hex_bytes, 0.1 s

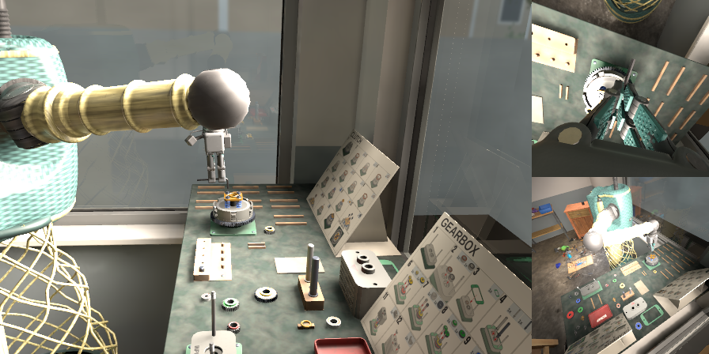R -136 478 1348, 5 100 5, -10 -4 99, 4. Base. Camera 640, 1 33 94, 100 -3 0

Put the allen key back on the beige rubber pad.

7927797DB8067E87D6FFF800800800
